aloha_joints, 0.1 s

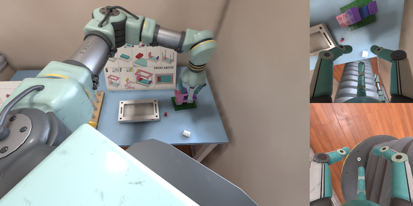R joints -9 15 -50 30 -142 49 95, -93 -237 426, -54 12 -84, 23 97 -1, 60, tips 0 -38 147, 33 19 147, -33 19 147. L joints 89 32 -99 98 -121 94 0, 511 145 962, 2 -2 -100, 79 -61 3, 48, tips 0 32 147, 28 -16 147, -28 -16 147. Torso joints 433. Base. Head 34 54. Camera 84 41 1459, 49 33 -81, 56 -83 0
[1.549, 0.567, -1.727, 1.712, -2.119, 1.648, -0.001, 0.34, 0.000, 0.032, 0.147, 0.028, -0.016, 0.147, -0.028, -0.016, 0.147, -0.160, 0.253, -0.872, 0.531, -2.482, 0.861, 1.651, 0.42, 0.000, -0.038, 0.147, 0.033, 0.019, 0.147, -0.033, 0.019, 0.147, 0.433, 0.000, 0.000, 0.000, 0.593, 0.940]

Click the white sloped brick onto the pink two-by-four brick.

[1.469, 0.512, -1.685, 1.891, -2.243, 1.717, 0.544, 0.34, 0.000, 0.032, 0.147, 0.028, -0.016, 0.147, -0.028, -0.016, 0.147, -0.160, 0.253, -0.873, 0.532, -2.482, 0.862, 1.652, 0.42, 0.000, -0.038, 0.147, 0.033, 0.019, 0.147, -0.033, 0.019, 0.147, 0.433, 0.000, 0.000, 0.000, 0.593, 0.940]
